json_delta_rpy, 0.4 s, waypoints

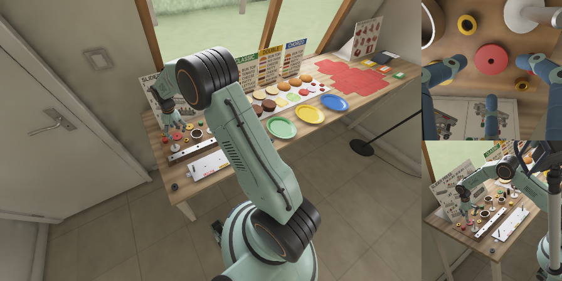R 561 97 66, 0 0 -100, 47 89 0, 70, tips 0 -43 147, 37 21 147, -37 21 147. Base. Head -30 55. Camera 34 174 670, 50 -29 -82, -50 -87 0

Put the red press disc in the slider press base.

{"arm": {"position": {"x": -1.2, "y": -0.1, "z": -44.3}, "rotation": {"roll": -0.3, "pitch": -0.2, "yaw": 0.0}, "thumb": {"thumb_x": 0.0, "thumb_y": 0.1, "thumb_z": 0.0}, "index": {"index_x": 0.2, "index_y": 0.0, "index_z": -0.1}, "middle": {"middle_x": -0.4, "middle_y": -0.2, "middle_z": 0.1}}, "base": {"forward": 0.0, "left": 0.1, "turn_left": 0.0}}
